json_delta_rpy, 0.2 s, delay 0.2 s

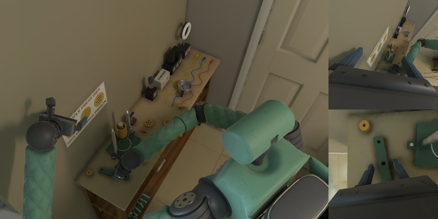R 558 279 29, 39 27 -88, 57 -82 0, 54. L 602 391 561, 55 -58 -60, -78 -62 -11, 110. Camera -99 565 1467, 45 -41 -80, -64 -77 3

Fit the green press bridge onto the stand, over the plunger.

{"right": {"position": {"x": 0.7, "y": 0.5, "z": -2.3}}}
